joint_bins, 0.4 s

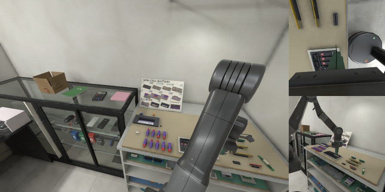R joints 21 39 93 -1 48 60, 472 -227 931, 0 -1 -100, -98 -18 0, 0. Torso joints 486. Base. Camera -85 33 1552, 80 33 -50, 38 -93 0

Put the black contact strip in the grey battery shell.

82 112 160 128 112 174 0 128 128 128 128
